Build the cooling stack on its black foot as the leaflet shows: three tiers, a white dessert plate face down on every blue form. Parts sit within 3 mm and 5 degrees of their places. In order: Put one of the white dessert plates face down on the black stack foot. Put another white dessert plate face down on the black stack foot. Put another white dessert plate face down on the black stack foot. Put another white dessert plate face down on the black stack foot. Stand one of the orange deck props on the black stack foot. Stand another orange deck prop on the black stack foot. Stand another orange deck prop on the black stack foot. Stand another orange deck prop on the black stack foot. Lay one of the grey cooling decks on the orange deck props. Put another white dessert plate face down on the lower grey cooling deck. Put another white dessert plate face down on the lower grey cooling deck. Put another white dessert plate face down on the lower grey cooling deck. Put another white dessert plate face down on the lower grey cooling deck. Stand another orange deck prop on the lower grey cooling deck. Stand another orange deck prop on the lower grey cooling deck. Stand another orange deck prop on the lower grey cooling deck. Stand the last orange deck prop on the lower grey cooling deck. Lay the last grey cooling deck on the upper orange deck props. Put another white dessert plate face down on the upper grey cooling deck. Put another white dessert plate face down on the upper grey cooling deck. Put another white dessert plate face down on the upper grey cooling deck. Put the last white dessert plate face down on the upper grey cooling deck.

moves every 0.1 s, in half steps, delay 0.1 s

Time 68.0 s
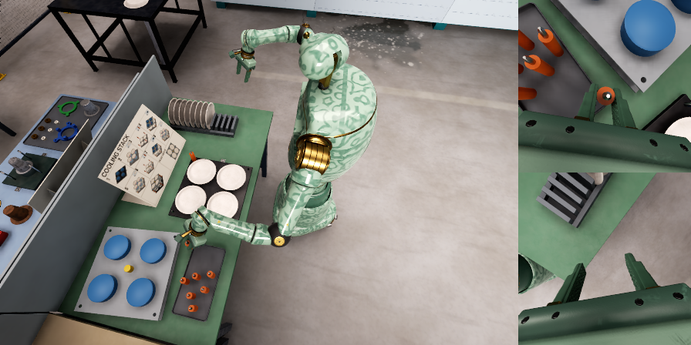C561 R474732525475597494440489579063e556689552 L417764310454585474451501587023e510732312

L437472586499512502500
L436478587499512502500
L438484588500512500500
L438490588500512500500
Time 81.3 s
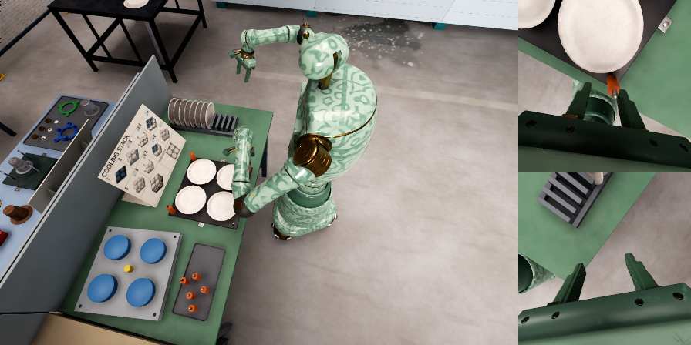C561 R474732525475597494439489579063e556689552 L479760400497600498489501599042e484723333

L459472399495476506500e524458413
L460482397495476506500e534464415
L460488394494476505500e543468420
L460492394494474505500
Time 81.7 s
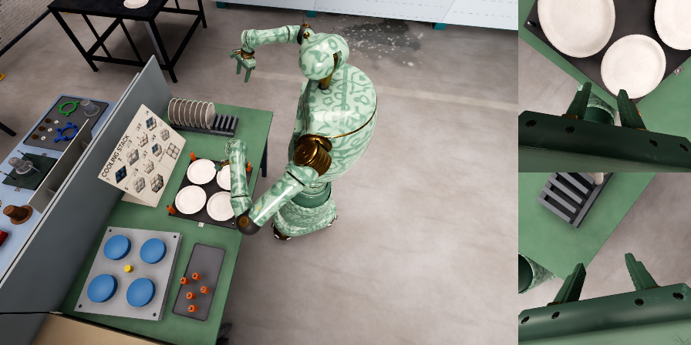C561 R474732525475597494439489579063e556689552 L469754375492600494469504595042e491712310

L460496394494474508500
L459498396494476508500
L459498396495476506500
L459500396495476506500
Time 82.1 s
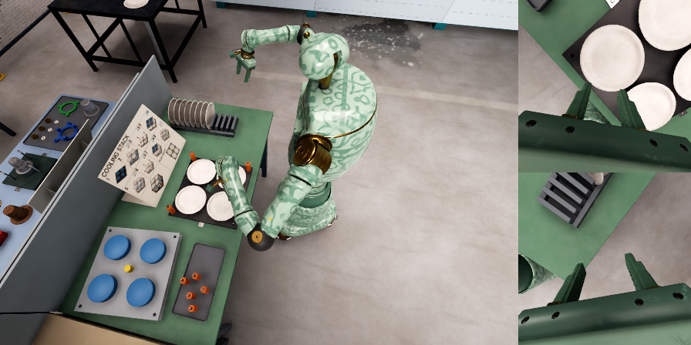C561 R474732525475597494439489579063e556689552 L460754352489599488451505587042e502703296

L460502394494476508500
L461504395496476509500
L460504397496476509500
L460506397494476508500
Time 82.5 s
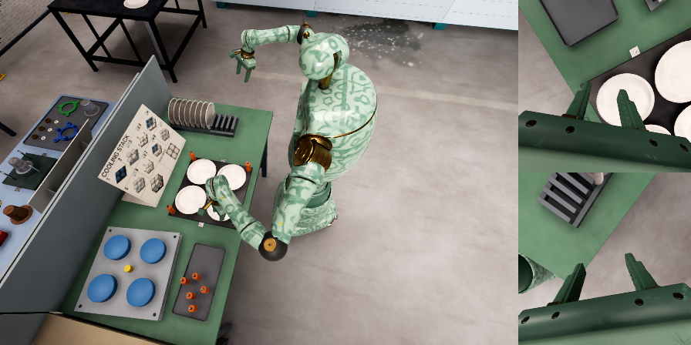C561 R474732525475597494440489579063e556689552 L451755329486598483435504576042e510695289

L460506397494476508500
L461508395495476506500
L461508395497476508500
L460510397496476509500
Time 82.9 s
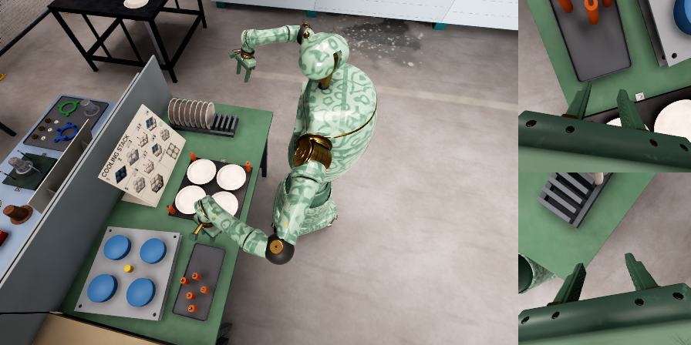C561 R474732525475597494440489579063e556689552 L443756308485596477424504564042e513691287

L460512397494476508500
L461514400494478508500
L461514405495482506500
L469514421496486505500
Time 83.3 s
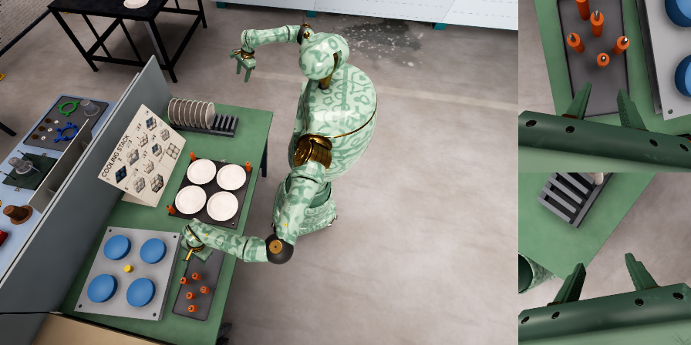C561 R474732525475597494440489579063e556689552 L433759283485594471413501549042e512694288

L480512450
L489508474499498502500
hold
L498500499499500502500
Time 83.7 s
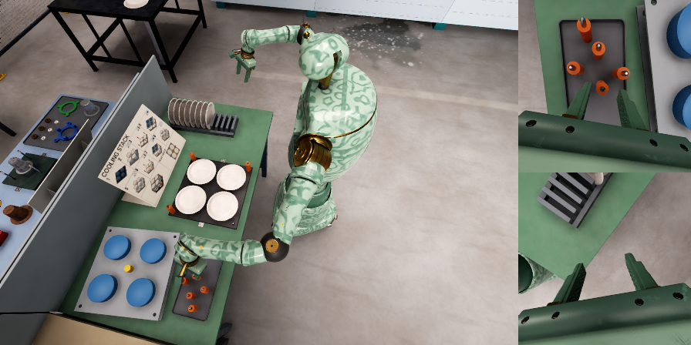C561 R474732525475597494440489579063e556689552 L431761275485594470411500546042e510696289

hold
hold
L502510501
L500522500
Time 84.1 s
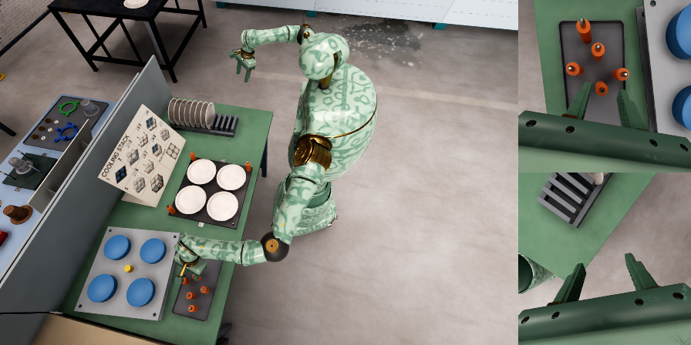C561 R474732525475597494440489579063e556689552 L430762275484594469411500546042e510696289

L501536498
L501546496
L501546498
L500538500
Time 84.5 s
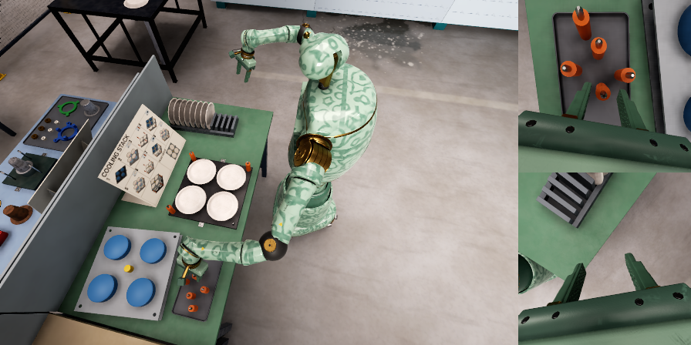C561 R474732525475597494439489579063e556689552 L430771275484594469411500546042e509701291

L500528500
L502522501
L502512501
L500504500
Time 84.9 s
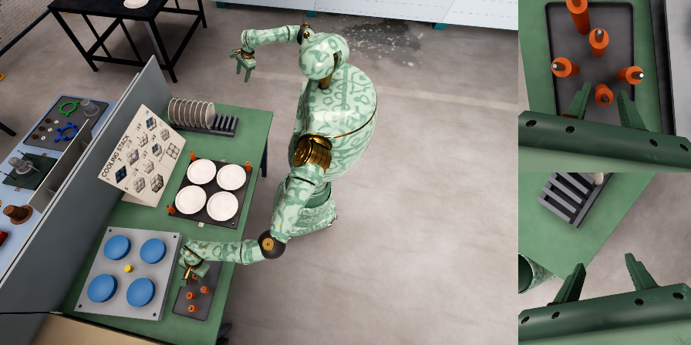C561 R474732525475597494440489579063e556689552 L430776275484594469411500546042e508703293

hold
hold
L502498501502500501460
L502498501500500500460
L501500498500500500461
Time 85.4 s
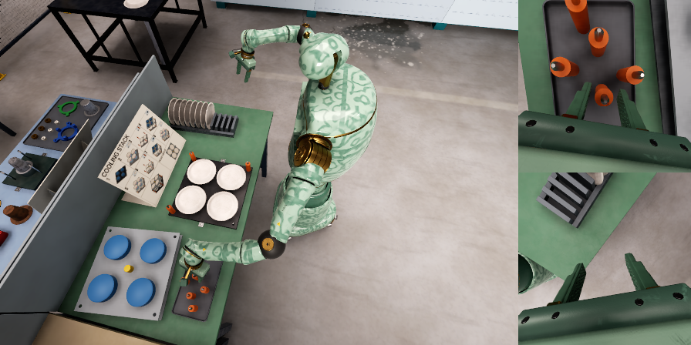C561 R474732525475597494440489579063e556689552 L430776275484594470411500546025e508703293

hold
L500498500
L500486500
L504472505
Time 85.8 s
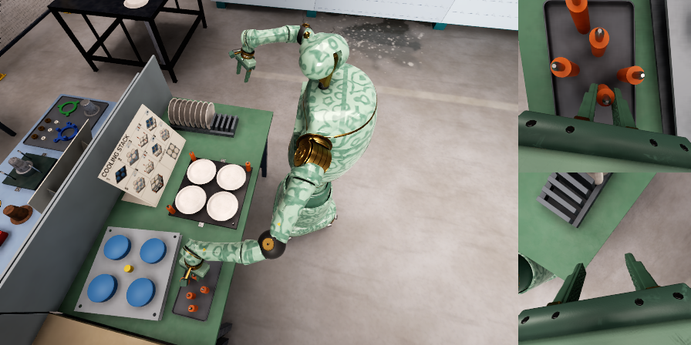C561 R474732525475597494440489579063e556689552 L430776275484594470411500546023e508703292

L518464529500502500500
L535462557500506500500
L546466572500510500500
L551474582501512498500
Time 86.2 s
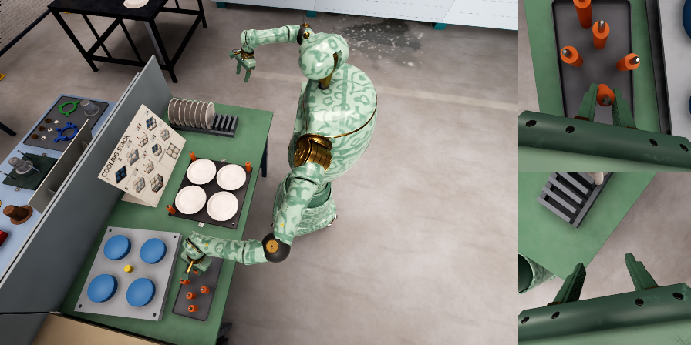C561 R474732525475597494439489579063e556689552 L434769281483594469412499548023e512697289

L553478586500512497500
L553482588500512497500
L552484590501512498500
L553488588501512498500
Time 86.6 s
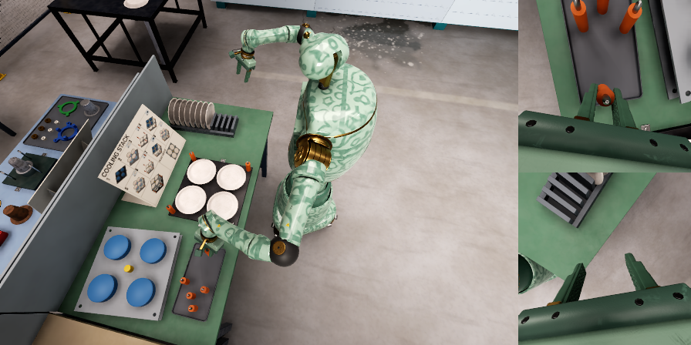C561 R474732525475597494440489579063e556689552 L446764302480593471418500557023e517689285

L553492588501512498500
L552494587501512498500
L549502585500510500500
L545510577500508500500
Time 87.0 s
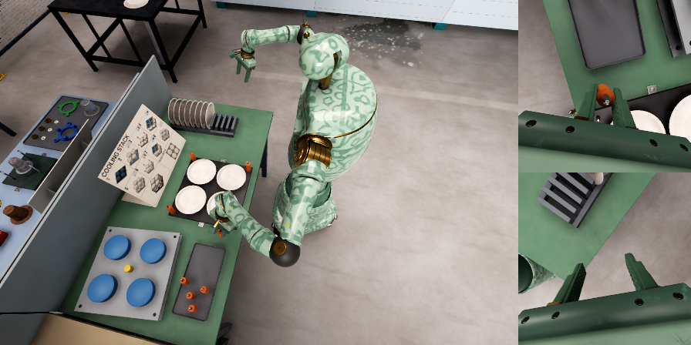C561 R474732525475597494440489579063e556689552 L458762321478594473423500564023e517692285

L530516553501506498500
L517518528
L507512510500502500500
hold
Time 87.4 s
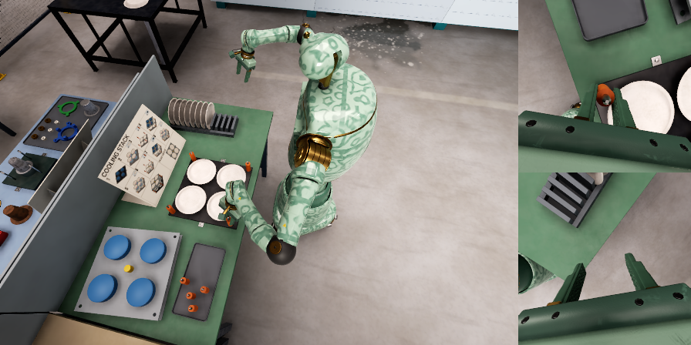C561 R474732525475597494439489579063e556689552 L464766331477594474425501567023e515697287

hold
L500500500
L502502501
L506510505
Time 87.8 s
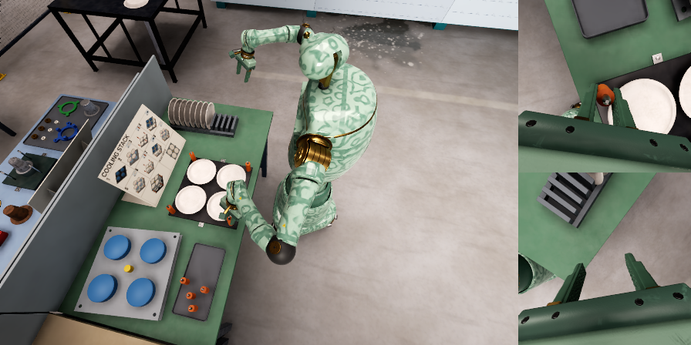C561 R474732525475597494440489579063e556689552 L464766331477594474426501567023e515698287

L510520507
L508526506502500501500
L505528504
L503526502
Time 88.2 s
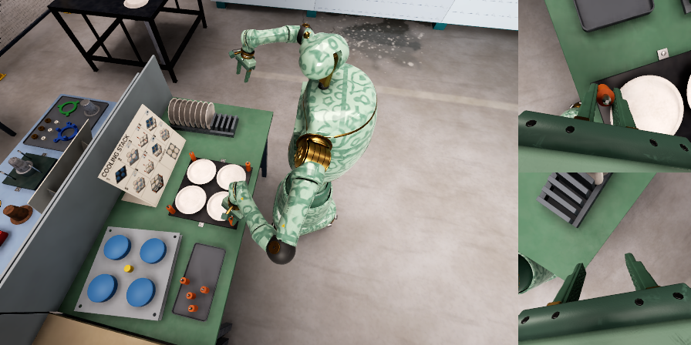C561 R474732525475597494440489579063e556689552 L465772333477594474426500567023e515701288

L502522501
L502512501
L502504501
hold
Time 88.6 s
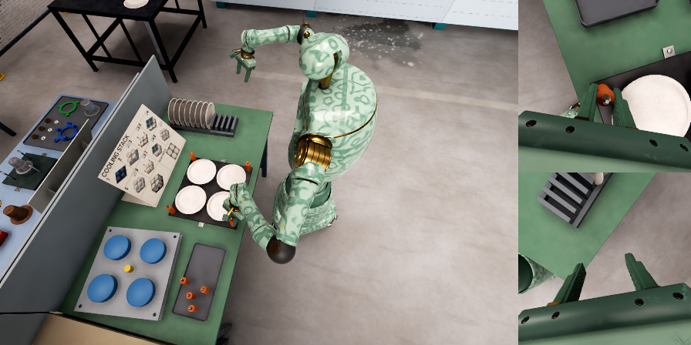C561 R474732525475597494440489579063e556689552 L465775333476594474426500567023e516702289

hold
L500500500500500500500
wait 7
L500500500500500500519
hold
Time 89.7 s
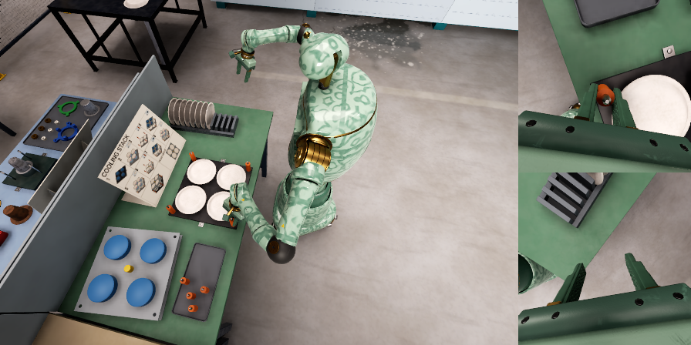C561 R474732525475597494440489579063e556689552 L465775333476594474426500567024e516702289

hold
hold
L501496498
L502484501
L494470501501502498500
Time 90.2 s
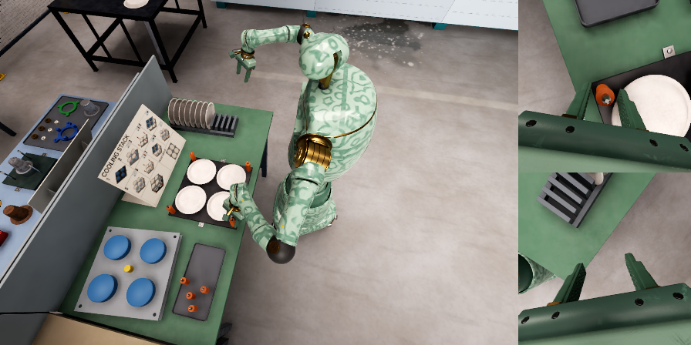C561 R474732525475597494440489579063e556689552 L465774333476594474426500567042e515702289

L472460494501510498500
L450458487500518500500
L432466481500528500500
L424478478500536500500
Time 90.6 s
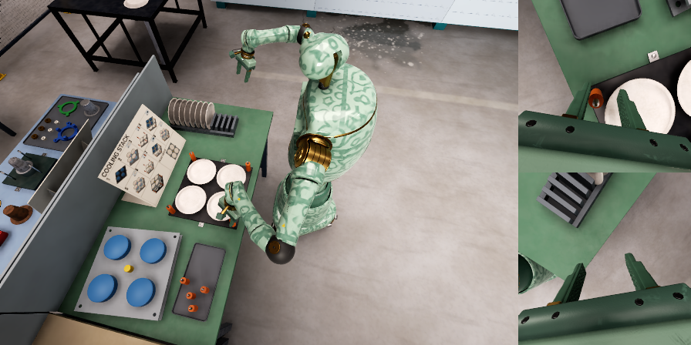C561 R474732525475597494440489579063e556689552 L457766331474594476433500574042e514698288

L421484478500538500500
L420486480500536500500
L420488480500536503500
L419488481500538503500
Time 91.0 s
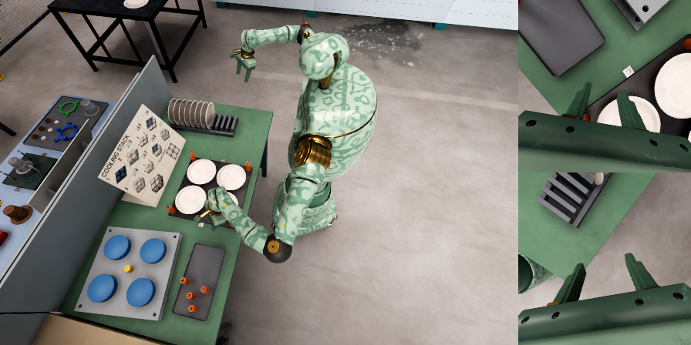C561 R474732525475597494440489579063e556689552 L440762326470594485456501590042e511699290

L420488480499538502500
L420490480499538502500
L420490480499538502500
L420492480500538500500
